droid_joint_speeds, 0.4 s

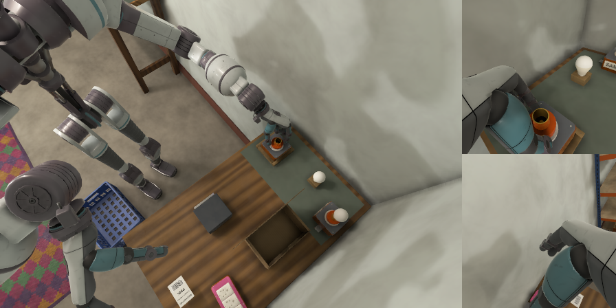R joints 95 61 -71 127 -135 107 -20, 660 -307 540, 77 19 -61, 7 -98 -21, 119, tips 21 -14 152, 30 130 154, 6 130 155. L joints 26 38 -21 98 20 -63 73, 731 333 77, 26 -35 -90, -79 -62 2, 31, tips 22 -23 153, 22 -92 154, 9 -56 79. Torso joints 563. Base. Camera 779 -163 1083, -18 31 -93, 87 50 0

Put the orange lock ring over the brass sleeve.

[0.00, 0.00, 0.00, 0.01, 0.00, 0.01, 0.00, 0.00, 0.000, 0.000, 0.000, 0.000, 0.000, 0.000, 0.000, 0.000, 0.000, 0.53, 0.28, -0.56, -0.33, 1.05, 0.19, -1.98, 0.87, 0.000, 0.000, 0.000, 0.000, 0.000, 0.000, 0.000, 0.000, 0.000, 0.000, 0.000, 0.000, 0.000]
